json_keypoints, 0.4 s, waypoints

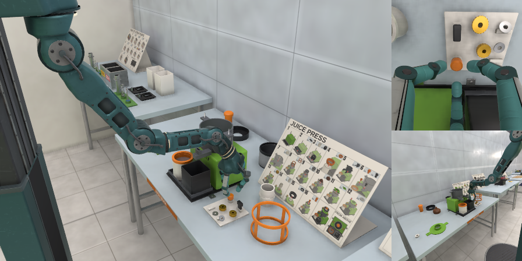R 567 87 71, 0 0 -100, -99 17 0, 37, tips 0 -27 152, 24 14 152, -23 13 152. Base. Camera 269 -895 860, 15 87 -46, 98 -18 -2
{"arm": {"points": [566.5, 86.8, 190.7, 594.8, 81.8, 70.7, 538.3, 91.6, 70.7], "thumb": [0.0, -27.1, 152.4], "index": [23.5, 13.6, 152.0], "middle": [-23.1, 13.4, 152.1]}, "base": [0.0, 0.0, 0.000]}

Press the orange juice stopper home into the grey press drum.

{"arm": {"points": [566.7, 87.5, 158.7, 595.2, 82.5, 38.7, 538.3, 92.3, 38.7], "thumb": [0.0, -27.4, 152.4], "index": [24.0, 13.7, 152.1], "middle": [-23.3, 13.8, 152.2]}}
